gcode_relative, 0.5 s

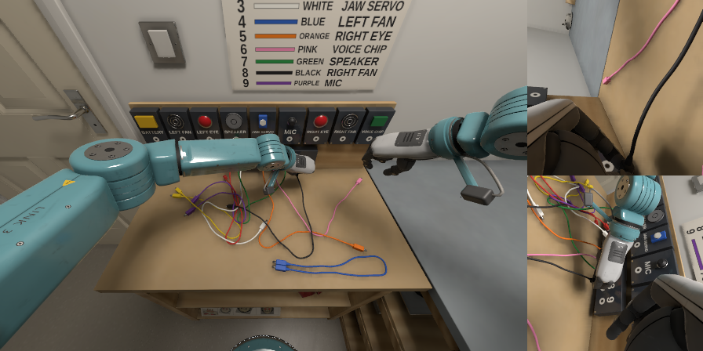R 490 -271 195, 34 -24 -91, 57 82 0, 12, tips 15 28 124, 16 66 125, 6 43 74. L 617 -110 59, 59 3 -81, -5 100 0, 0, tips 15 -38 124, 16 -58 125, 6 -36 72. Base. Head 0 46. Camera 177 0 494, 70 0 -72, 0 -100 0

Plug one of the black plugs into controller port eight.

T1 G91 G1 X0.0 Y0.0 Z0.0 A0.0 B0.0 C0.0 S11.3
T2 G91 G1 X22.8 Y1.8 Z-0.7 A0.0 B0.0 C-0.5 S0.2
